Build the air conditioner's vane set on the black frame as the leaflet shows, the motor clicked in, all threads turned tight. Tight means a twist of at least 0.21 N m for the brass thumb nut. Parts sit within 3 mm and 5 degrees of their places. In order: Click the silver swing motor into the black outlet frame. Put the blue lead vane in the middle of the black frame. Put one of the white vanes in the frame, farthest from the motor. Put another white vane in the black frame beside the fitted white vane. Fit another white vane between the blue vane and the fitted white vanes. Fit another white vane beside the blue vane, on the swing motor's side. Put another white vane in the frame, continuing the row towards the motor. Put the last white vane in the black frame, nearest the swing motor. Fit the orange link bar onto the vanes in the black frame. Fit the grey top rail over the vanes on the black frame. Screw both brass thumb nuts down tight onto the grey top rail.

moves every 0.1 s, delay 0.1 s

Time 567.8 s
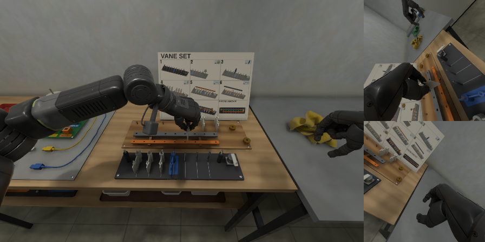C541 R599576310501600500501500600022t515521624i515572625m506543574r490540566l479539559e641557227 L509585330505596527401508491000t515460624i517447625m506456565r490459558l478460553e408554296 E500532

L494500456
L495502468m500499499r500499499l500499499
L497504480
L498503490e499499499
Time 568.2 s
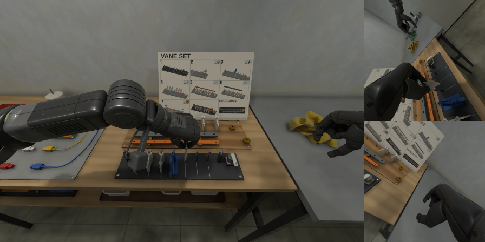C541 R599576310501600500501500600022t515521624i515572625m506543574r490540566l479539559e642557227 L507586316505596527401508491000t515460624i517447625m506455563r490458556l478458551e404554294 E500532

Le501497500
hold
hold
hold
hold
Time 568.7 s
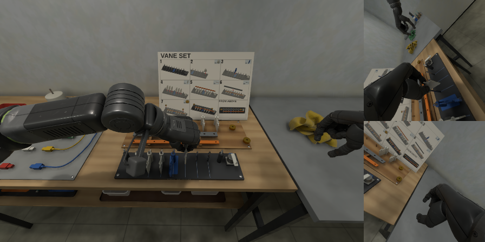C541 R599575310501600500501500600022t515521624i515572625m506543574r490540566l479539559e641557227 L507586315505596526401508491000t515460624i517447625m506455563r490458556l478458551e403553293 E500532

hold
L499500499500500499500
L499502499501499498500
L498503500501499498500
L498504499
L499505499500500499500
